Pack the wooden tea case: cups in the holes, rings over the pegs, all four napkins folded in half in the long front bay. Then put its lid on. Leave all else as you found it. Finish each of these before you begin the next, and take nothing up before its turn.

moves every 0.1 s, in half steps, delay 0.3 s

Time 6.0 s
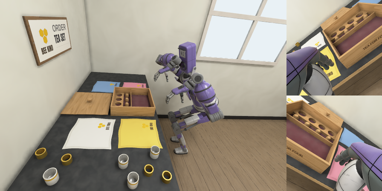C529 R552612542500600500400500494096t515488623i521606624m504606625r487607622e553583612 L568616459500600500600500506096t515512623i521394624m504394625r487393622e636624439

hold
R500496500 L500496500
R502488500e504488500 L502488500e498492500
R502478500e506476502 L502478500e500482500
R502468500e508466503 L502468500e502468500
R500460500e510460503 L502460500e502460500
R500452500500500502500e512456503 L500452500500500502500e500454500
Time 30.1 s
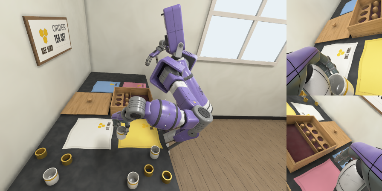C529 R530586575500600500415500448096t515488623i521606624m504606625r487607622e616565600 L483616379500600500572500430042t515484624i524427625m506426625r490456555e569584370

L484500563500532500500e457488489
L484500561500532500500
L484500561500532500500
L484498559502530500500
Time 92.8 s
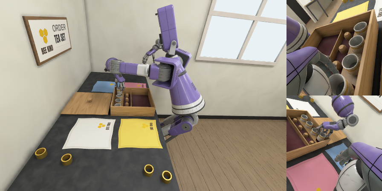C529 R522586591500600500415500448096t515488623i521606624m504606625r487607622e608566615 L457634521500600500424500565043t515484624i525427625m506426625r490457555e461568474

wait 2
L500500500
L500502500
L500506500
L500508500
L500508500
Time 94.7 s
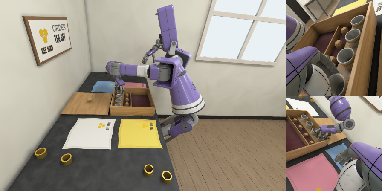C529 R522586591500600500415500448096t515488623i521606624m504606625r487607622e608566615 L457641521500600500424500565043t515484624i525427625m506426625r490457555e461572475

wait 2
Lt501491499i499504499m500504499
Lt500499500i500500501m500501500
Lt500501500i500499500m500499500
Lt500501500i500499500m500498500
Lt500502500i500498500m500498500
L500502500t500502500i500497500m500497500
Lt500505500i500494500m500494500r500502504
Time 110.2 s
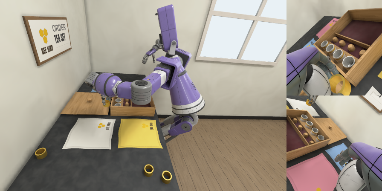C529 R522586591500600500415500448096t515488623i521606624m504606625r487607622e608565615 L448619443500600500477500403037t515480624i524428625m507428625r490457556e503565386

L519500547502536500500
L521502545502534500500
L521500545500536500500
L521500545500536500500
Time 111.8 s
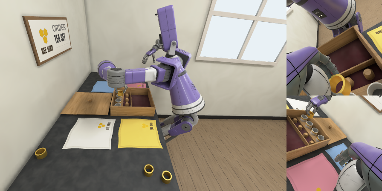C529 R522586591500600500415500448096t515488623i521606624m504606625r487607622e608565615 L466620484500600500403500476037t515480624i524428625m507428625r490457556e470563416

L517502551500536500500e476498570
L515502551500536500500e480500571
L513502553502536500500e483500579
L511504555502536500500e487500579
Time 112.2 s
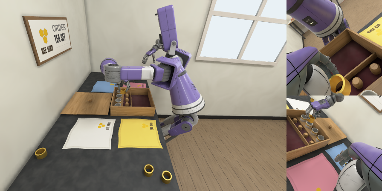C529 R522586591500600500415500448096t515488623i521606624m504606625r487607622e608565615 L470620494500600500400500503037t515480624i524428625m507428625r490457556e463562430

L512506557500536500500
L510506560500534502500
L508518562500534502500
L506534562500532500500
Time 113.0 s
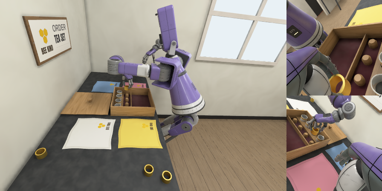C529 R522586591500600500415500448096t515488623i521606624m504606625r487607622e608565615 L475626521501600499417501556037t515480624i524428625m507428625r490457556e459566469

L500526500
hold
hold
hold
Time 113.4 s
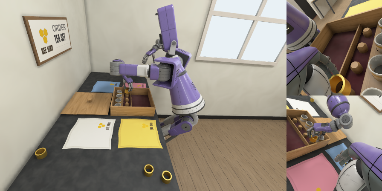C529 R522586591500600500415500448096t515488623i521606624m504606625r487607622e608565615 L475635523501600500420501559037t515480624i524428625m507428625r490457556e460570472

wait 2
L500502500
L500504500
L500506502
L500508502
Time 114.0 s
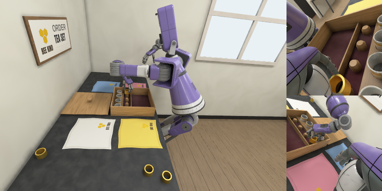C529 R522586591500600500415500448096t515488623i521606624m504606625r487607622e608565615 L475637524500600500420500560037t515480624i524428625m507428625r490457556e460571472

L500508500
L500510500
L500510500
L500510500
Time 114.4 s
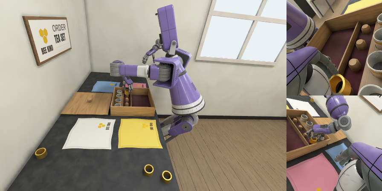C529 R522586591500600500415500448096t515488623i521606624m504606625r487607622e608565615 L475638524500600500420500560037t515480624i524428625m507428625r490457556e461572472

L500510500
L500512500
L500512500
L500510500
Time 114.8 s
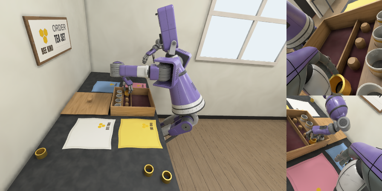C529 R522586591500600500415500448096t515488623i521606624m504606625r487607622e608565615 L475640524500600500420500560037t515480624i524428625m507428625r490457556e461573472

L500508500
L500508500
L500508500t501483497m499509497
L500506500
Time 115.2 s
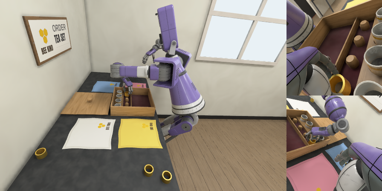C529 R522586591500600500415500448096t515488623i521606624m504606625r487607622e608565615 L475643524500600500420500560037t515480624i524428625m507428625r490457556e461574473

L500504500
L500504500
hold
hold
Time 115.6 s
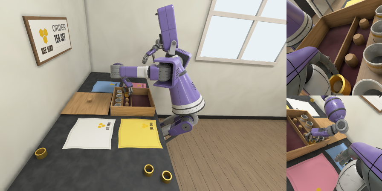C529 R522586591500600500415500448096t515488623i521606624m504606625r487607622e608565615 L475644524500600500420500560037t515480624i524428625m506428625r490457556e461576473

hold
Lt500491499i500505500m500504499
Lt500499500i500501500m500501500
Lt500501500i500499500m500499500
Lt500501500i500498500m500498500
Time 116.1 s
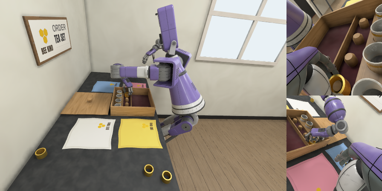C529 R522586591500600500415500448096t515488623i521606624m504606625r487607622e608565615 L475645524500600500420500560037t515481624i524428625m506429625r490457556e461576473

Lt500501500i500497500m500497500
Lt500502500i500497500m500496500
Lt500503500i500496500m500494501
Lm500494501
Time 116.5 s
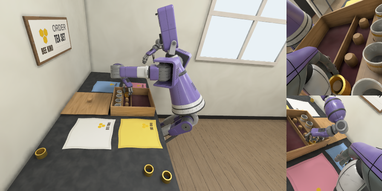C529 R522586591500600500415500448096t515488623i521606624m504606625r487607622e608565615 L475645524500600500420500560041t515483625i524427626m506428625r490457556e461576473

Lm500494501
Lm500494501
Lm500493501
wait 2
L502484500m499493501e498486498
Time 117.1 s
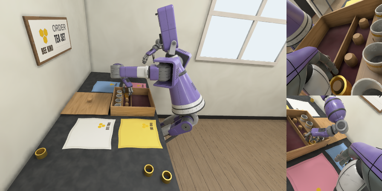C529 R522586591500600500415500448096t515488623i521606624m504606625r487607622e608565615 L474645524500600500420500560047t515486625i524422626m506425625r490457556e461576473

L502464500m499492501e496474498
L502440498m500496500r500501502e494466494
L502428494500498500500t500499500m501502500r500501505e493462484
L500434474500484500500m501504500r500501505e489466459
L501450452498470498500r500501506e490474429
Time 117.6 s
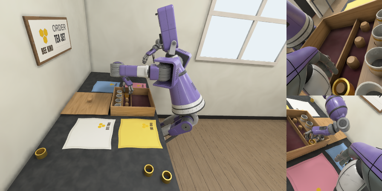C529 R522586591500600500415500448096t515488623i521606624m504606625r487607622e608565615 L475637524500600500420500560051t515486625i524422626m505418626r490457556e460571472

L502470442500466498500r500501505
L503484444500466500500t500499500r500501504
L504494444498466498500
L506498443500464498500
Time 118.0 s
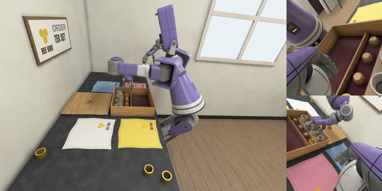C529 R522586591500600500415500448096t515488623i521606624m504606625r487607622e608566615 L475626516500600500412500547048t515485625i524422626m506422625r490459563e459566463

L509500445500464500500r500500501
L511500445500464500500e517494417
L513500449500464498500
L515500449500464498500
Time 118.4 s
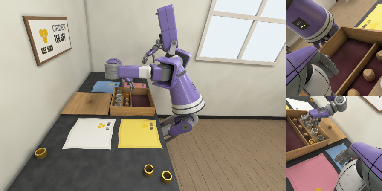C529 R522586591500600500415500448096t515488623i521606624m504606625r487607622e608566615 L476625504500600500402500522048t515485625i524422626m506422625r490460565e459565445

L517502449500466500500
L519502449500466500500
L519500451500466498500
L521500451500464498500
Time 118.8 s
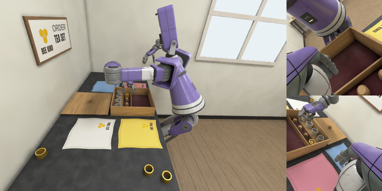C529 R522586591500600500415500448096t515488623i521606624m504606625r487607622e608566615 L480625493500600500400500494047t515485625i524422626m506422625r490460566e464565427

L523502448500464500500
L523502446500464500500
L523502446500466500500
L523502444500466498500
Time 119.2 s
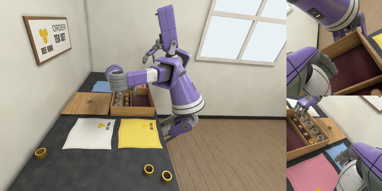C529 R522586591500600500415500448096t515488623i521606624m504606625r487607622e608566615 L485625480500600500406500465047t515485625i524422626m506422625r490460566e478565405

L523502444500466498500
L522502442498466500500
L522502438498464500500e603502445
L520502437500464500500e611508453
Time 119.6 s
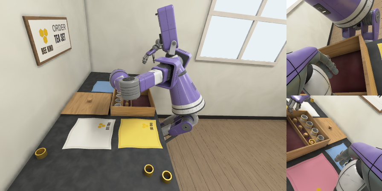C529 R522586591500600500415500448096t515488623i521606624m504606625r487607622e608566615 L489626469500600501417501444047t515485625i524422626m506422625r490460566e490566393

L520502435500466500500
L518502431500466500500
L517504427500466498500
L517506423500466498500
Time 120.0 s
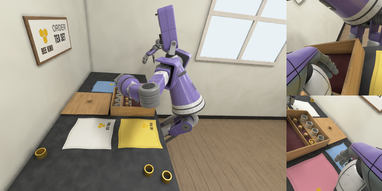C529 R522586590500600500415500448096t515488623i521606624m504606625r487607622e608566615 L494626456500600501436500423047t515485625i524422626m506422625r490460566e514566381

L517510419498466500500
L517512413498464500500e607500513
L517512413500466500500
L516514409500466500500
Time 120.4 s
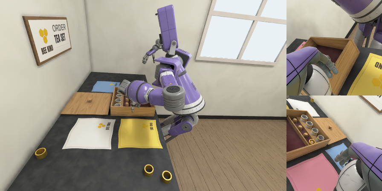C529 R522586591500600500415500448096t515488623i521606624m504606625r487607622e608566615 L498627439500600501458501409047t515485625i524422626m506422625r490460566e540565378

L516514409498466498500
L516516405498464498500e551472519
L518516403498464500500e529446514
L520516401498464500500e513434511
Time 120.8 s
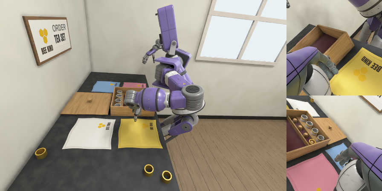C529 R522586591500600500415500448096t515488623i521606624m504606625r487607622e608566615 L502630420500600501483501401047t515485625i524422626m506422625r490460566e562564382

L520514403498466500500e500440508
L522514402498466500500e498458506
L526514400498466500500e496476502
L526512402500468500500e500498500
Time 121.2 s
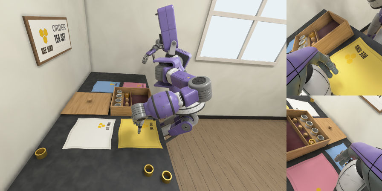C529 R522586591500600500415500448096t515488623i521606624m504606625r487607622e608566615 L507634396500600501514501401047t515485625i524422626m506422625r490460566e569552386

L528512402500468500500e504514500
L530512406498470500500
L530512410498472500500
L529510416498474500500
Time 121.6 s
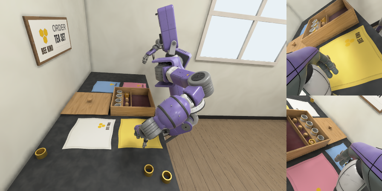C529 R522586591500600500415500448096t515488623i521606624m504606625r487607622e608566615 L512636376500600501536501407047t515485625i524422626m506422625r490460566e568550386

L524510430498478498500
L518508443500482498500
L515506457500488500500
L510504471498492500500
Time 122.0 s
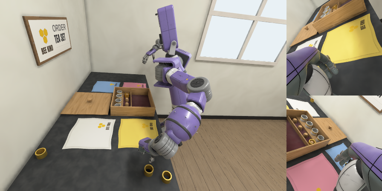C529 R522586590500600500415500448096t515488623i521606624m504606625r487607622e608566615 L519639357499600501555501416047t515485625i524422626m506422625r490460566e569556385

L505502486
L502500496
hold
hold
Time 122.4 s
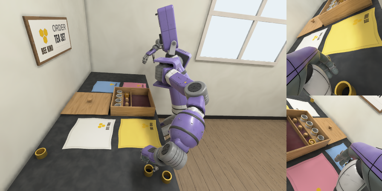C529 R522586590500600500415500448096t515488623i521606624m504606625r487607622e608566615 L522640349499600501562501421047t515485625i524422626m506422625r490460566e566561384

L500504500t500505500i500495500m500495500
L498508500
L498512500
L498516502500500498500
L498518502
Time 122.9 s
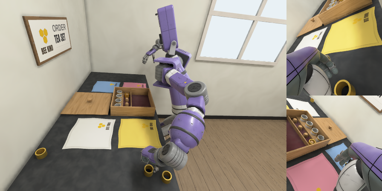C529 R522586591500600500415500448096t515488623i521606624m504606625r487607622e608565615 L522640349500600500562500421052t515487625i524420626m506419625r490460566e566561384

L498518500e494508498
L500520500e494506498
L500518500
L500516500
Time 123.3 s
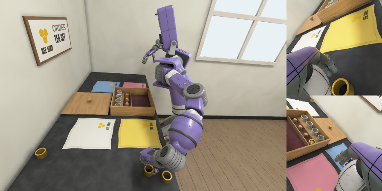C529 R522586591500600500415500448096t515488623i521606624m504606625r487607622e608565615 L522644349500600500562500421057t515489625i524417626m506417625r490460566e565564383

L500514500
L500508500
L500506500
hold
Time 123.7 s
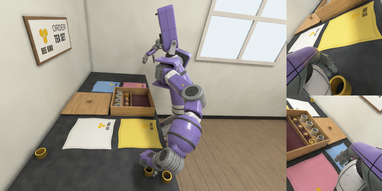C529 R522586591500600500415500448096t515488623i521606624m504606625r487607622e608565615 L522648349500600500562500421057t515489625i524417626m506417625r490460566e564565383

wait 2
Lt500494500i500505500m500505500
hold
Li500505500m500505500
Lt500496500i500505500m500505500
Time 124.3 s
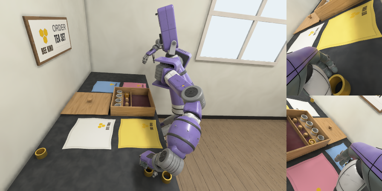C529 R522586591500600500415500448096t515488623i521606624m504606625r487607622e608565615 L522649349500600500562500421057t515489625i524417626m506417625r490460566e564566383

Lt500496500i500506500m500505500
Lt500496500i500506500m500505500
Lt500496500i500506500m500505500
Lt500498500i500502500m500501500
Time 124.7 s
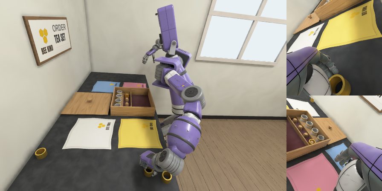C529 R522586591500600500415500448096t515488623i521606624m504606625r487607622e608565615 L522649349500600500562500421045t515483625i524423626m506423625r490460566e564566383

Lt500492498i499504499m500503499r500500499
Lt501485497i499506498m500506498r500500497
Lt501481496i499508498m500508497
Li499509498r500500497
Lt502482496i499510498m500509497r500500497
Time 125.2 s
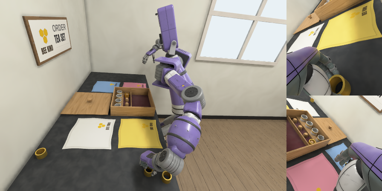C529 R522586591500600500415500448096t515488623i521606624m504606625r487607622e608565615 L522649349500600500562500421039t515482625i524428626m506427626r490460566e564566383

hold
Lr500500497
hold
Lr500499497
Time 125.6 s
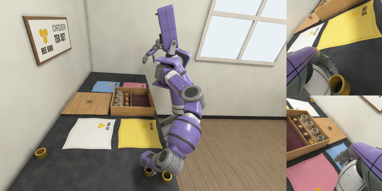C529 R522586591500600500415500448096t515488623i521606624m504606625r487607622e608565615 L522649349500600500562500421037t515480624i524428625m506427625r490460562e564566383

L500492500
L500476500
L500458500r500499498
L500440502498500502500
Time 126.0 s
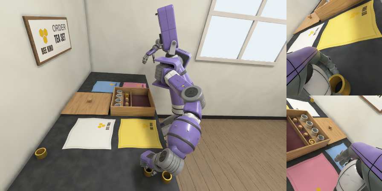C529 R522586591500600500415500448096t515488623i521606624m504606625r487607622e608565615 L522649349500600500562500421037t515480624i525428625m506427625r490459558e564566383

L495432516498502502500e519444511
L487438541500508500500e517440513
L478446562502516500500e503426514
L473456574502518500500e485410515
